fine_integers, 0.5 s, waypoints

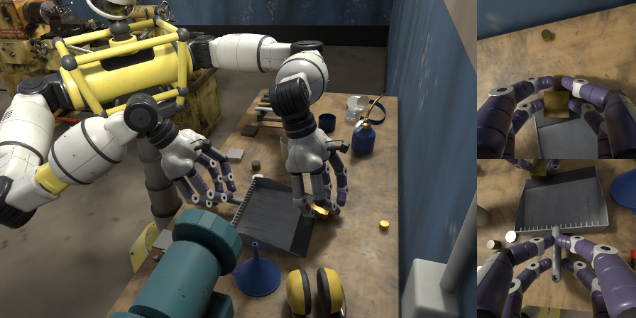R 732 38 70, 26 44 -86, 63 -75 -20, 0, tips 29 -15 231, 29 10 230, -29 21 234, -29 -22 234. L 935 279 48, 33 16 -93, 43 -90 0, 13, tips 29 22 230, 29 -17 229, -29 -39 234, -29 40 234. Camera 1481 -265 758, -73 36 -58, 50 86 -9
73213,3814,7016,-25916,-8600,-5748,0,2947,-1451,23134,2948,1001,23006,-2948,2142,23411,-2948,-2185,23401,93519,27931,4755,-29305,-6611,-5570,1348,2948,2208,22998,2948,-1700,22869,-2948,-3946,23446,-2948,4019,23436

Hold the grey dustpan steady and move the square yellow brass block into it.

73161,3799,7077,-25860,-8684,-5638,0,2947,-1451,23135,2948,957,22981,-2948,957,22937,-2948,-951,22952,91118,16413,5089,-30000,-4394,-5728,1276,2948,2191,22963,2948,-1688,22874,-2948,-1734,22734,-2948,1817,22750
